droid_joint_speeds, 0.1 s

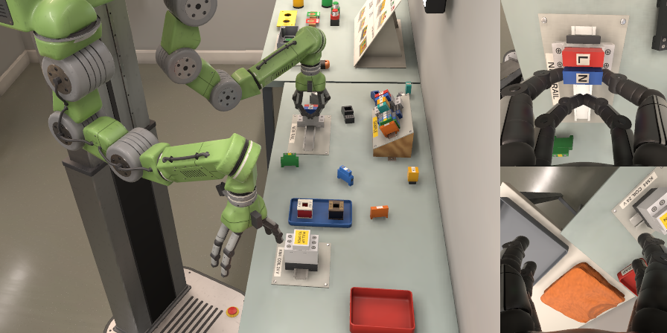R joints 1 -19 86 48 114 154 43, 486 -206 193, 0 0 -100, 35 94 0, 126, tips 18 -74 147, 18 74 147, -18 74 147, -18 -74 147. L joints 59 -19 48 82 56 -143 -159, 265 503 69, 0 0 -100, 91 40 0, 37, tips 18 25 146, 18 -28 146, -18 -4 145, -18 5 145. Torso joints 802. Base. Camera 1037 -947 1142, -46 64 -62, 84 53 -7

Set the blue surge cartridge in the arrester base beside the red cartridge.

[0.00, 0.01, -0.01, -0.01, 0.00, 0.00, 0.01, 0.00, 0.000, 0.000, 0.000, 0.000, 0.000, 0.000, 0.000, 0.000, 0.000, 0.000, 0.000, 0.000, 0.00, 0.01, -0.01, -0.01, -0.01, 0.01, 0.00, 0.45, 0.000, 0.060, 0.000, 0.000, -0.075, 0.010, 0.000, 0.000, 0.000, 0.000, 0.000, 0.000, 0.001, 0.000, 0.000, 0.00]
